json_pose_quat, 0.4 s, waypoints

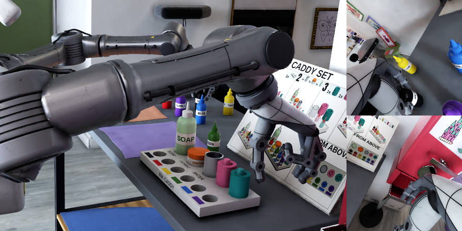R 467 -526 184, 0 0 -100, 97 -26 0, 56, tips 13 15 134, 25 86 135, 7 87 135, -11 44 71. L 805 334 57, 8 16 -98, -90 43 0, 25, tips 15 -29 134, 26 -70 135, 6 -71 135, -11 -44 66. Base. Camera -56 -1136 525, 44 85 -31, 90 -44 6
{"right": {"position": [0.467, -0.526, 0.184], "rotation": [0.001, -0.794, -0.608, -0.001], "gripper": 0.056, "thumb": [0.013, 0.015, 0.134], "index": [0.025, 0.086, 0.135], "middle": [0.007, 0.087, 0.135], "ring": [-0.011, 0.044, 0.071]}, "left": {"position": [0.805, 0.334, 0.057], "rotation": [0.074, -0.533, 0.841, 0.046], "gripper": 0.025, "thumb": [0.015, -0.029, 0.134], "index": [0.026, -0.070, 0.135], "middle": [0.006, -0.071, 0.135], "ring": [-0.011, -0.044, 0.066]}, "base": [0.000, 0.000, 0.000]}

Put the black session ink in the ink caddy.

{"right": {"thumb": [0.013, 0.014, 0.134], "index": [0.026, 0.087, 0.135], "ring": [-0.011, 0.044, 0.070]}, "left": {"position": [0.806, 0.334, 0.062], "gripper": 0.011, "thumb": [0.016, -0.046, 0.129], "index": [0.025, -0.060, 0.133], "middle": [0.006, -0.063, 0.132], "ring": [-0.011, -0.045, 0.062]}}
